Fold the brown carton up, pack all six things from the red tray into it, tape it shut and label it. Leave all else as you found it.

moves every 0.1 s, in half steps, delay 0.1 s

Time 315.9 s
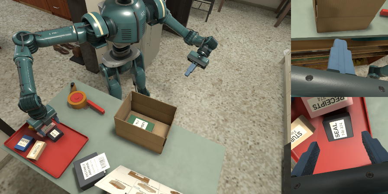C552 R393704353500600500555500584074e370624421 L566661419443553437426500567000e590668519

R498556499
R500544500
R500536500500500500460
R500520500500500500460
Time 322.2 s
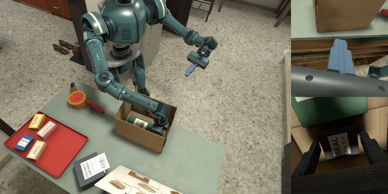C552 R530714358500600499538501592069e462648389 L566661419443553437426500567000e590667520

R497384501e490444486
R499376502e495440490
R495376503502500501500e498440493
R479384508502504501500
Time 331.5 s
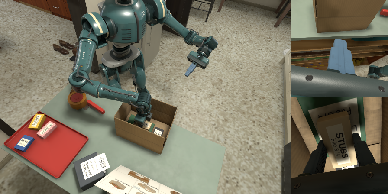C552 R508710367500600500538500592044e436646384 L566661419443553437426500567000e590667520

R500506500
hold
hold
hold
R500464500
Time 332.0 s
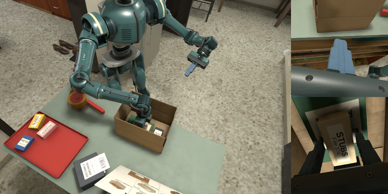C552 R508713367500600500538500592054e436647384 L566661419443553437426500567000e590667520

R500424500
R499394502
R497380501
R496374501e500444494
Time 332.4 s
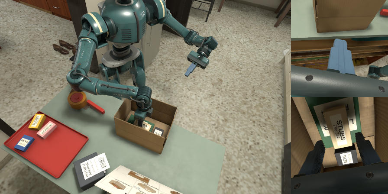C552 R509695367500600500538500592054e435642383 L566661419443553437426500567000e590667520

R488378504500502500500
R458398513500510500500
R422420519500520500500
R395456524501526503500
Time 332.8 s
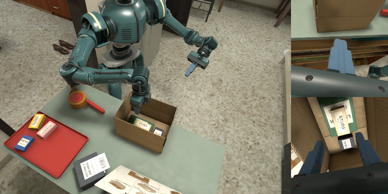C552 R502670368501600500544500590054e431631382 L566661419442553437426500567000e590667520

R381490528501530503509
R377506529502532501500
R375510526502532501500
R374514519502534501500
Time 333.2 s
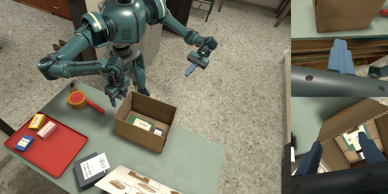C552 R476667374500600500563500578063e408630388 L566661419442553437426500567000e590667520

R372520510502534501500
R375524501502534501500
R375528497502534501500
R375528495500534500500e419490593
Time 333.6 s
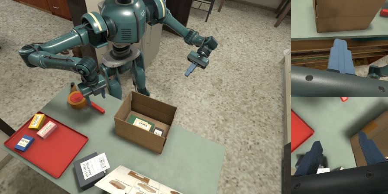C552 R448671376501600500581500559063e383628404 L566661419443553437426500567000e590667520

R376526493500534500500
R376526493500534500500
R376528493501534503500
R376526493499532502500
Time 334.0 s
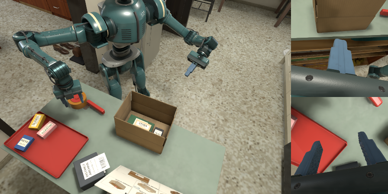C552 R420677374501600500593499536063e367625425 L566661419443553437426500567000e590667520

R376528493500532500500e475496570
R377532491500532500500
R379538491499528502500
R384544493499524502500
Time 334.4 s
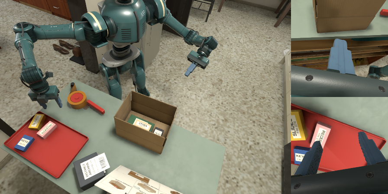C552 R392684373501600500599499512063e362624440 L566661419443553437426500567000e590667520

R389552493500520500500
R387560492500518500500e498514506
R395558493499514502500
R439534494499508502500
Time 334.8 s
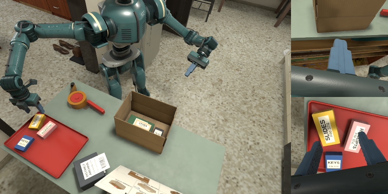C552 R367696372501600501600499497063e361624445 L566661419443553437426500567000e590667520

R482510498
hold
hold
R503540497
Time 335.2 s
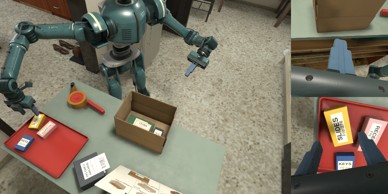C552 R362698371500600500600500494063e361625444 L566661419443553437426500567000e590667520

R503578497500498500500
R503574497
R501552498
R500542500
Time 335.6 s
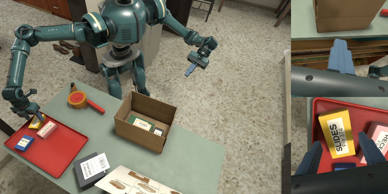C552 R362712371500600501600500495063e362627440 L566661419443553437426500567000e590667520

R500534500500500500460
R500520500500500500460
R502506501498500499460
R502500501500500500460
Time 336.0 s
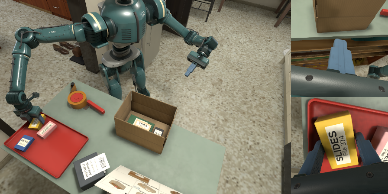C552 R362718371500600500600500496051e362629438 L566661419443553437426500567000e590667520

R500500500500500500490
R500500500500500500490
R500500500500500500490
R500500500500500500490
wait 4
R500462500e494500519
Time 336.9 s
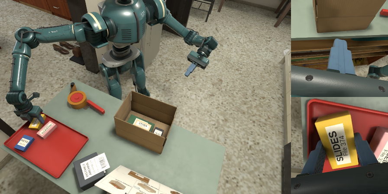C552 R362718371500600500600500496048e362629438 L566661419443553437426500567000e590667520

R502422501
R520398504500494500500
R542394506500486500500
R576410506500478500500
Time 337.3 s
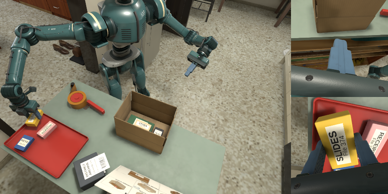C552 R364704371500600500600500497048e361626443 L566661419443553437426500567000e590667520

R602432509502472501500
R617448509502468501500e503500484
R623456509500464500500
R624460507500464500500
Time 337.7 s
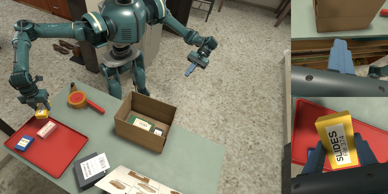C552 R385688373500600500599500517048e361623443 L566661419443553437426500567000e590667520

R625462510503464499500
R625464510501464498500
R625464510500466500500e529516425
R623462509500466500500
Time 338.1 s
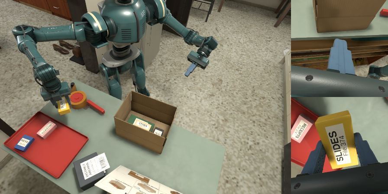C552 R412679374500600500590500544048e364624432 L566661419443553437426500567000e590667520

R622460507501464498500
R624462507501466498500
R625466505500466500500
R624470501500468500500
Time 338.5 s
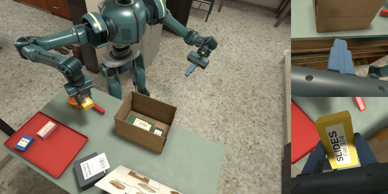C552 R440670376500600500575500566048e375627413 L566661419443553437426500567000e590667520

R628474496500470500500
R626480489500472500500e610504421
R628486483500474500500e615498433
R627492479501476498500e617498446
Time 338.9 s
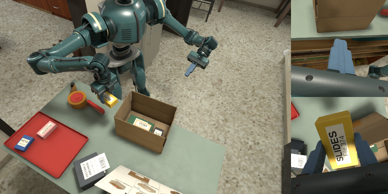C552 R468665375499600500558500581048e398629392 L566661419443553437426500567000e590667520

R626496474499478497500e619500457
R625498472498480499500e622498469
R616500473498482499500e613492483 Le502498501
R571502481499488497500
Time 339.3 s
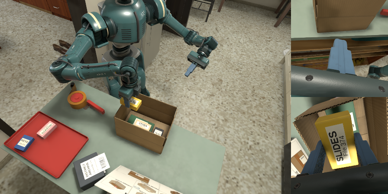C552 R496664370499600501543500590048e426629383 L566661419443553437426500567000e590667520

R523500493
hold
hold
R499502497
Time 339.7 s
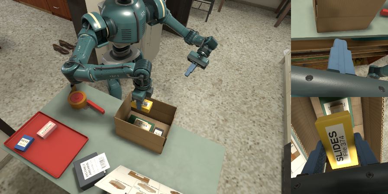C552 R506664368500600500538500592048e434628382 L565661419443553437426500567000e590667520

hold
R499528497
R501576498
R501610498
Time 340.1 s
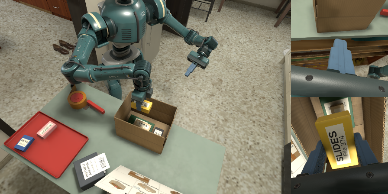C552 R506666368500600500538500592048e434629382 L566661419443553437426500567000e590667520

R500618500
R500610500
R500596500e499532504
R502578501
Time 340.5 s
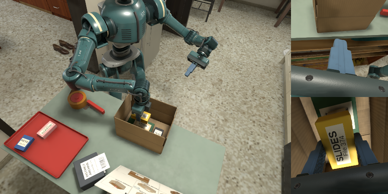C552 R506691368500600500538500593048e432640383 L566661419443553437426500567000e590667520

R500558500
R500538500500502500511
hold
R500502500500500500500
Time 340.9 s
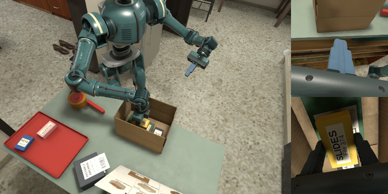C552 R506705368500600500538500592054e432644384 L566661419443553437426500567000e590667520

hold
hold
hold
R500464500
R500424500
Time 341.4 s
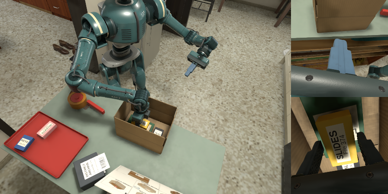C552 R505705368500600500538500592059e432644384 L566661419443553437426500567000e590667520

R499394502
R497382503e502452494
R482380504499504502500e489446496
R461392510500512500500
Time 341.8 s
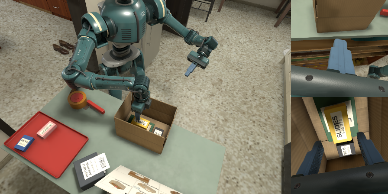C552 R505680368500600500539500592059e432636383 L566661419443553437426500567000e590667520

R424426519502524501500
R393462526502534501500
R377490527502540501500
R376506524502542501510
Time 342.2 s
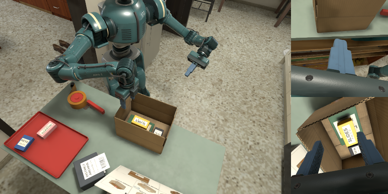C552 R487666372501600500557500582059e418630384 L566661419442553437426500567000e590667520

R376514512502542501500
R374518498501540503500
R375522482501540503500
R380524469500538500500
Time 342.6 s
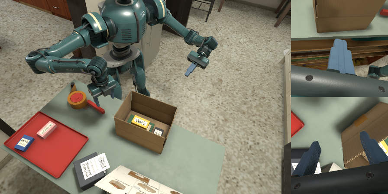C552 R459669374500600500580500561069e392630396 L566661419443553437426500567000e590667520

R382528461500538500500
R380528460500536500500
R383526459500536500500
R383526459500536500500e465494548
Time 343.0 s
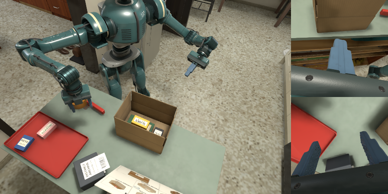C552 R432675365501600500594500535069e376627412 L566661419443553437426500567000e590667520

R383526459500536500500
R383526459500536500500
R382528461499536502500
R385530460499536502500
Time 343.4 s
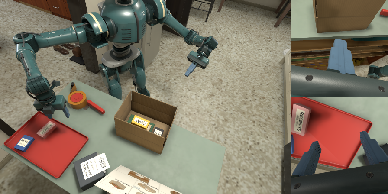C552 R406681356501600500600499508069e369625421 L566661419443553437426500567000e590667520

R385532460500534500500
R387538460500530500500
R391546460500524500500
R395554461499520502500
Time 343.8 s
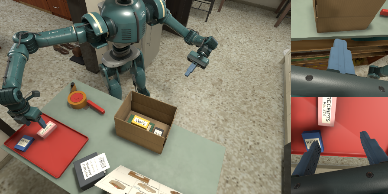C552 R380688348501600501599499483069e369624422 L566661419443553437426500567000e590667520

R401554463499516502500
R410550466499514502500
R439536475497510501500
R477516488
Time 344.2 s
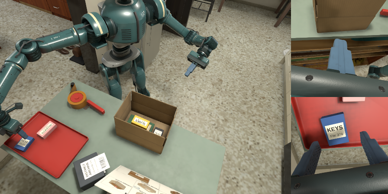C552 R359699341500600501596500471069e375628413 L566661419443553437426500567000e590667520

R497504497
hold
hold
R503526499
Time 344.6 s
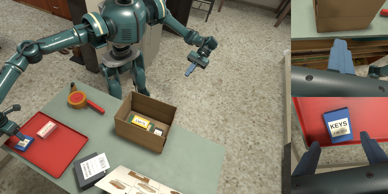C552 R357700340500600500596500470069e376629411 L566661419443553437426500567000e590667520

R501566498500498500500
R501576498
R501562498
R500546500
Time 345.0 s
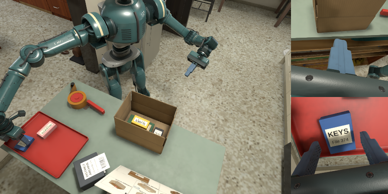C552 R357713340500600500596500472069e380631407 L566661419443553437426500567000e590667520

R500538500500500500460
R500528500500500500460
R500512500500500500460
R500500500500500500460
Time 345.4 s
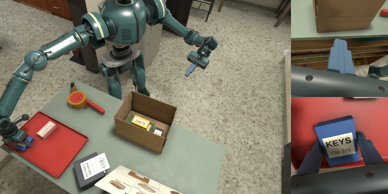C552 R357720340500600500596500472055e383635404 L566661419443553437426500567000e590667520

R500498500500500500490
R500500500500500500490
R500500500500500500490
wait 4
R500464500
R504428501500498500500
R518402510500494500500
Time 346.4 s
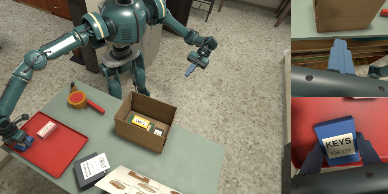C552 R357718340500600500596500472054e382634405 L566661419443553437426500567000e590667520

R537396516500488500500
R564408523500480500500
R592430533500472500500
R608450538501466498500
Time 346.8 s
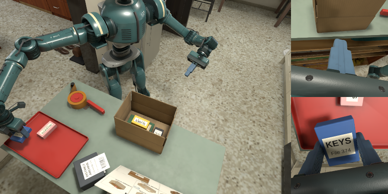C552 R365696343499600500598500480054e372626416 L566661419443553437426500567000e590667520

R613462540503464499500
R615468540503464499500e491502516
R616470543503464499500 Le496504499
R618470543503462499500
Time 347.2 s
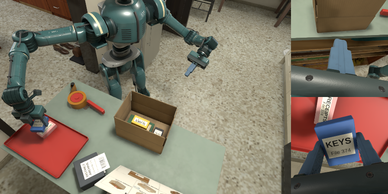C552 R389687351499600499600501507054e368624423 L566661419443553437426500567000e590667520

R618470543503462499500
R617470541501464498500
R617470541503464499500
R616468543503462499500
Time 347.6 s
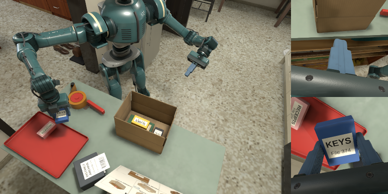C552 R415680360500600499594501534054e370625421 L566661419443553437426500567000e590668519

R616468543502462501500
R615470540500464500500
R615470536501466498500
R616472530503466499500
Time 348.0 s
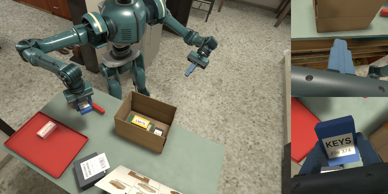C552 R441672369499600499581501559054e378627409 L566661419443553437426500567000e590668519

R620476521502468501500
R622480507500472500500
R622484494500476500500e610504435
R621490483501480498500
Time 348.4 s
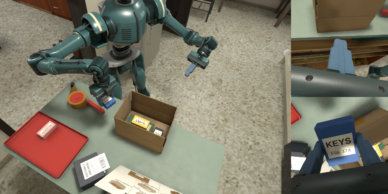C552 R467667373499600500564500577054e397631393 L566661419443553437426500567000e590668519

R620494474499482497500
R620500468498482499500
R619500464498484499500
R622500462499486497500
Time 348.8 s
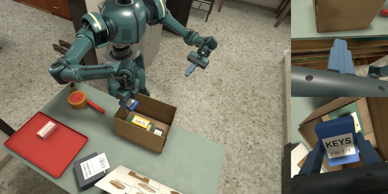C552 R494666368499600501552500585054e424631383 L566661419443553437426500567000e590668519

R619500464499486497500
R618500463498484499500
R611500465498486499500
R568502478498492499500
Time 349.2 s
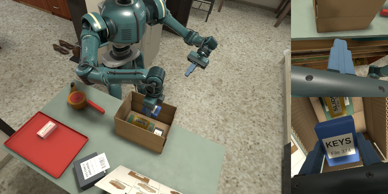C552 R521666361499600501542499591054e452629384 L566661419443553437426500567000e590668519

R520500490
hold
R495500496
hold
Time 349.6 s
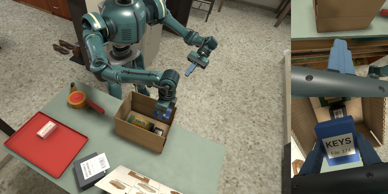C552 R530666358500600500538500592054e463627387 L565661419443553437426500567000e590668519

hold
R501556498e490524499
R501612498e484546497
R501632498
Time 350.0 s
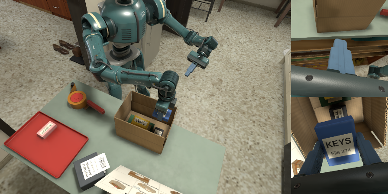C552 R530670358500600500539500592054e462629386 L566660419443553437426500567000e590668519

R501624498
R500612500
R500600500
R501578498
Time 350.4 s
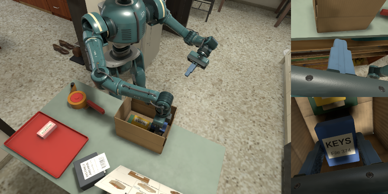C552 R530698358499600500538500592054e461642387 L566661419443553437426500567000e590668519

R502556501499500497510
R500528500
R498506499500500500500
hold
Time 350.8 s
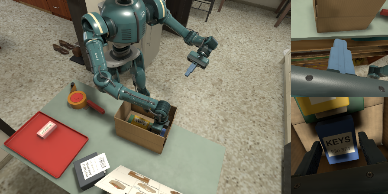C552 R530711358500600500538500592064e461648389 L566661419443553437426500567000e590668519

hold
hold
R500462500
R500422500
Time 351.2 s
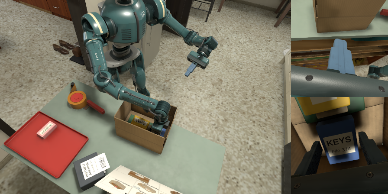C552 R529711358500600500538500592064e461648389 L566661419443553437426500567000e590668519

R499390502e494448487
R499376504e497438489
R493370502e499438491
R479378506502504501500e486444491
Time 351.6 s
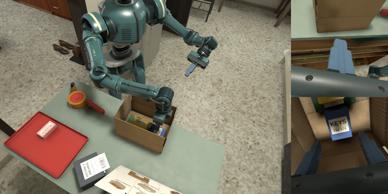C552 R529685358500600500538500592064e460638386 L566661419443553437426500567000e590668519

R446402518502512501500
R408434529500520500500
R386468534500526500500
R376494537502530501495
